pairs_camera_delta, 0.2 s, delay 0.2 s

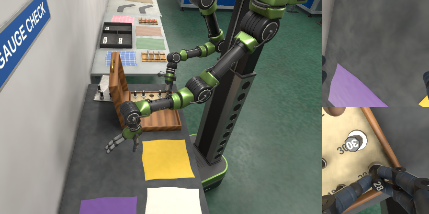R 50 -111 1558, -5 72 69, 31 -65 70, 5, tips 0 -11 144, 12 11 146, -12 11 146. L -186 204 1078, -49 77 40, 75 14 65, 126, tips 0 75 145, 12 -74 147, -12 -74 147. Base. Camera 1015, 7 -75 -66

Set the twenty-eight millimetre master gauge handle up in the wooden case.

R: position x=+0 y=+5 z=+4 grip=-5 thumb thumb_x=+0 thumb_y=+14 thumb_z=-6 index index_x=+0 index_y=-14 index_z=-6 middle middle_x=+0 middle_y=-15 middle_z=-7 | L: position x=+0 y=+0 z=+0 | base forward=+0 left=+0 turn_left=+0.0
